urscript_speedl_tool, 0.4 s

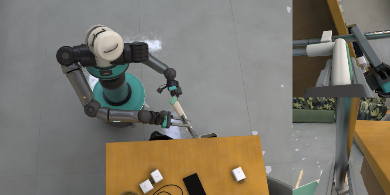R 144 1676 503, 97 23 -8, -9 3 -100, 18. L 99 1723 579, 17 1 -98, -24 -97 -5, 26. Camera 2473, -4 93 36, 100 4 0

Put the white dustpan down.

speedl(in_tool([-0.002, 0.001, 0.001, -0.02, 0.00, -0.01]), a=5) # right
rq_move(126) # right
speedl(in_tool([0.000, 0.000, 0.000, 0.00, 0.00, 0.00]), a=5) # left
rq_move(255) # left
